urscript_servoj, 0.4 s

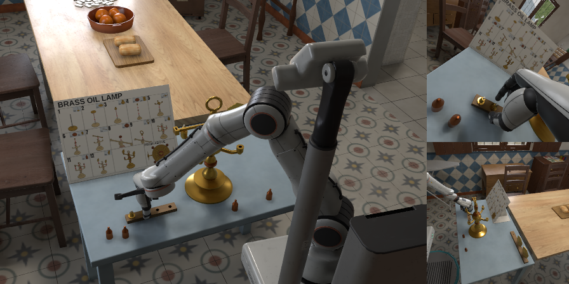R joints -58 28 115 -80 40 106, 461 431 788, 4 0 -100, 100 1 4, 18, tips 21 39 176, 21 95 178, 9 61 105, -14 57 94, -30 55 85. Torso joints 462. Camera -686 578 1975, 75 -24 -62, -27 -96 5
servoj([-1.0080, 0.4902, 1.9990, -1.4040, 0.7034, 1.8443])
rq_move(221)
set_thumb([0.021, 0.039, 0.176])
set_index([0.021, 0.095, 0.178])
set_middle([0.009, 0.061, 0.105])
set_ring([-0.014, 0.057, 0.094])
set_little([-0.030, 0.055, 0.085])
set_torso([0.462])

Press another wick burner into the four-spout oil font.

rq_move(237)
set_thumb([0.021, 0.044, 0.176])
set_index([0.022, 0.087, 0.178])
set_middle([0.009, 0.062, 0.105])
set_ring([-0.014, 0.057, 0.093])
set_little([-0.031, 0.056, 0.084])
